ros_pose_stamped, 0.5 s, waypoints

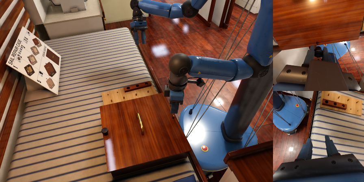R 532 -221 879, -12 52 -85, 76 60 26, 40. L 340 303 876, 1 -1 -100, -1 -100 1, 26. Base. Camera 402 825 1484, 12 -70 -70, -99 -11 -7
right_pose: {position: {x: 0.5317, y: -0.2205, z: 0.8794}, orientation: {x: -0.392, y: -0.878, z: -0.220, w: 0.166}}
right_gripper: {position: 0.0405}
left_pose: {position: {x: 0.3402, y: 0.3033, z: 0.8763}, orientation: {x: 1.000, y: -0.003, z: 0.004, w: 0.003}}
left_gripper: {position: 0.0264}
base: {forward: 0.0000, left: 0.0000, turn_left: 0.000}

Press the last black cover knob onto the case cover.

right_pose: {position: {x: 0.5319, y: -0.2205, z: 0.8793}, orientation: {x: -0.392, y: -0.878, z: -0.220, w: 0.166}}
left_pose: {position: {x: 0.3395, y: 0.3072, z: 0.8751}, orientation: {x: 1.000, y: -0.003, z: 0.004, w: 0.001}}
left_gripper: {position: 0.0225}
base: {forward: -0.0001, left: 0.0000, turn_left: 0.000}
